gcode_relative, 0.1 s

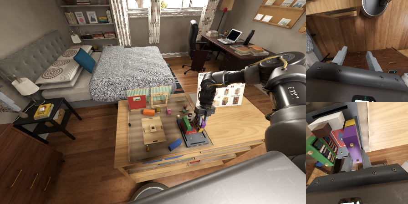R 408 -434 119, -34 3 -94, -9 -100 0, 25. L 420 360 462, 0 0 -100, -90 44 0, 59. Base. Head -15 47. Camera 127 -21 717, 66 -18 -73, -26 -96 0

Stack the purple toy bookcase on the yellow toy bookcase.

T1 G91 G1 X0.2 Y-0.1 Z-2.4 A0.0 B0.0 C0.0 S0.1
